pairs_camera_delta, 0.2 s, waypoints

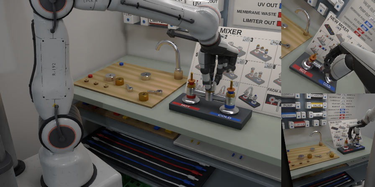R 247 -41 1124, 6 87 49, 55 -44 71, 30, tips 19 39 176, 34 89 178, 9 91 177, -14 58 85, -30 58 76. Base. Camera 587, -4 -90 -43

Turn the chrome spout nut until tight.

position x=+0 y=+0 z=+0 rotation rx=+0.0 ry=+11.7 rz=+4.6 grip=-15 thumb thumb_x=+5 thumb_y=+25 thumb_z=-7 index index_x=-2 index_y=-13 index_z=-4 middle middle_x=+0 middle_y=-10 middle_z=-4 ring ring_x=-1 ring_y=+1 ring_z=-4 little little_x=+0 little_y=+1 little_z=-3
